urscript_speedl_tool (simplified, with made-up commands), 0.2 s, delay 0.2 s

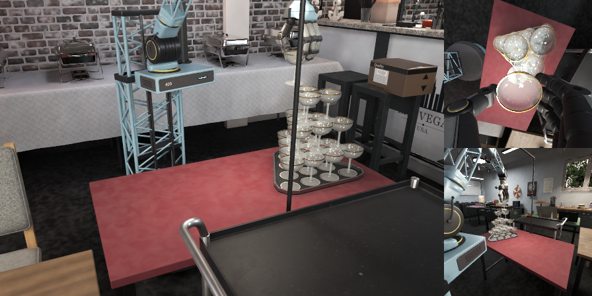R 267 201 1360, 0 100 0, 61 0 -79, 79, tips 0 -49 176, 30 43 179, 0 53 178, -30 45 179. Base. Camera 689, 0 39 92, 100 1 0

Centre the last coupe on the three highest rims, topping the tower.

speedl(in_tool([0.111, 0.060, 0.028, 0.00, 0.00, 0.00]), a=5)
rq_move(147)
set_thumb([0.000, 0.000, 0.000])
set_index([0.000, 0.000, 0.000])
set_middle([0.000, 0.000, 0.000])
set_ring([0.000, 0.000, 0.000])
set_base([0.000, 0.000, 0.00])
